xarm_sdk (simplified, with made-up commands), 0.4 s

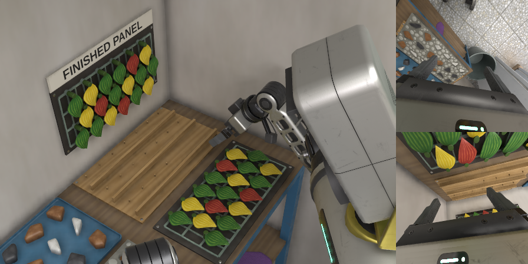R 225 -544 132, 48 -35 -80, 60 80 1, 110. L 385 123 299, 0 0 -100, 0 100 0, 110. Base. Camera 337 470 1042, -3 -74 -67, -100 4 -1
right.set_servo_cartesian([225.1, -543.8, 131.5, 179.6, 36.6, 143.0])
right.set_gripper_position(850)
left.set_servo_cartesian([385.0, 123.0, 299.3, -180.0, 0.0, -179.9])
left.set_gripper_position(850)
base.move(0.0, 0.0, 0.0)

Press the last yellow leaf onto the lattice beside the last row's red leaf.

right.set_servo_cartesian([226.4, -520.7, 169.0, 180.1, 42.1, 143.7])
left.set_servo_cartesian([385.0, 122.8, 299.4, -180.0, 0.0, -179.9])
base.move(0.0, -0.1, 0.0)
